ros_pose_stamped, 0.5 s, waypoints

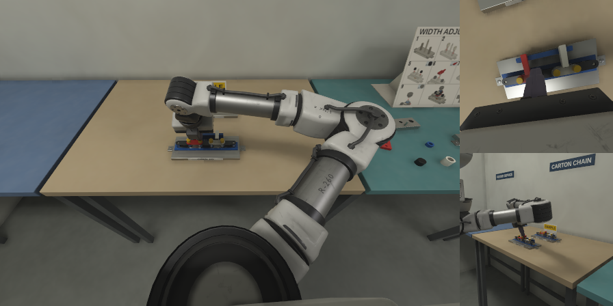R 678 73 63, 36 -2 -93, -6 -100 0, 0. Camera 243 -5 505, 62 -4 -78, -6 -100 0
pose: {position: {x: 0.6781, y: 0.0728, z: 0.0632}, orientation: {x: 0.982, y: -0.028, z: 0.186, w: 0.006}}
gripper: {position: 0.0000}

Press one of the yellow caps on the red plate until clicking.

pose: {position: {x: 0.6794, y: 0.0877, z: 0.0706}, orientation: {x: 0.984, y: -0.028, z: 0.178, w: 0.006}}
